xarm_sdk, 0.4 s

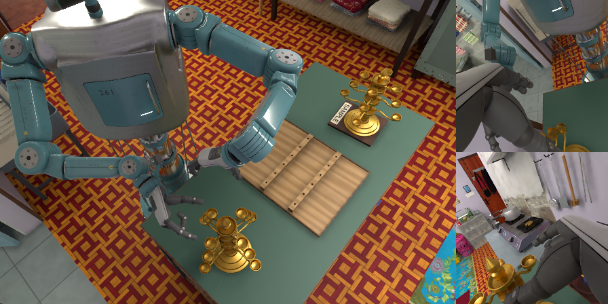R 521 173 1108, 25 87 -42, 96 -28 0, 59, tips 15 -4 124, 15 97 125, 6 43 74. L 429 249 1173, 1 1 -100, 36 93 1, 96, tips 15 12 123, 24 -105 124, 6 -106 125. Base. Camera 865 263 1939, -54 3 -84, 15 99 -7
right.set_servo_cartesian([521.4, 173.3, 1107.7, 179.5, -65.0, 74.4])
right.set_gripper_position(521)
right.move_thumb(14.5, -3.8, 124.5)
right.move_index(14.9, 96.8, 125.3)
right.move_middle(6.0, 43.4, 73.8)
left.set_servo_cartesian([429.5, 248.9, 1172.9, 179.5, 0.2, 158.7])
left.set_gripper_position(850)
left.move_thumb(15.4, 12.1, 122.9)
left.move_index(24.1, -105.3, 124.5)
left.move_middle(6.3, -106.1, 125.5)
base.move(0.0, 0.0, 0.0)

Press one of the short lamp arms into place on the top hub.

right.set_servo_cartesian([521.5, 172.0, 1108.9, 179.7, -65.0, 74.4])
right.set_gripper_position(524)
right.move_thumb(14.6, -3.7, 124.5)
right.move_index(14.3, 97.0, 125.2)
right.move_middle(6.0, 43.9, 73.1)
left.set_servo_cartesian([423.4, 248.6, 1172.7, 179.7, -0.1, 158.1])
left.move_thumb(15.4, 12.5, 123.4)
left.move_index(24.3, -105.5, 124.6)
left.move_middle(6.3, -106.4, 125.4)
